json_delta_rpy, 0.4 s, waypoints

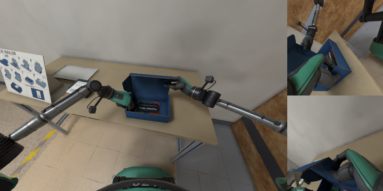R 529 -116 967, 11 97 -21, 99 -11 3, 4, tips 16 36 123, 24 55 125, 6 56 125, -10 43 57, -22 41 52. L 448 93 851, 20 -13 -97, 16 98 -10, 3, tips 14 -35 123, 23 -53 126, 8 -53 125, -11 -43 56, -22 -42 51. Base. Head 0 42. Camera 127 1 1315, 67 1 -74, 1 -100 0

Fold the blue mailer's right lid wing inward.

{"right": {"position": {"x": -3.3, "y": -4.0, "z": -0.8}, "rotation": {"roll": 0.2, "pitch": 0.0, "yaw": -1.4}, "grip": 0.07, "thumb": {"thumb_x": -0.2, "thumb_y": -1.7, "thumb_z": -1.1}, "index": {"index_x": -0.2, "index_y": 2.2, "index_z": -0.7}, "middle": {"middle_x": -0.7, "middle_y": 2.4, "middle_z": -0.9}, "ring": {"ring_x": -0.3, "ring_y": -0.1, "ring_z": 0.6}, "little": {"little_x": 0.5, "little_y": 0.2, "little_z": -0.2}}, "left": {"position": {"x": 0.8, "y": 0.5, "z": -8.2}, "rotation": {"roll": 0.3, "pitch": 0.3, "yaw": -0.2}, "grip": 0.00, "thumb": {"thumb_x": 4.8, "thumb_y": -34.9, "thumb_z": -17.0}, "index": {"index_x": -4.8, "index_y": 23.6, "index_z": -12.5}, "middle": {"middle_x": -1.9, "middle_y": 10.7, "middle_z": -5.6}, "ring": {"ring_x": 0.3, "ring_y": 0.6, "ring_z": 0.1}, "little": {"little_x": 0.4, "little_y": 0.0, "little_z": 0.1}}, "head": {"pan": -0.1, "tilt": 0.0}}
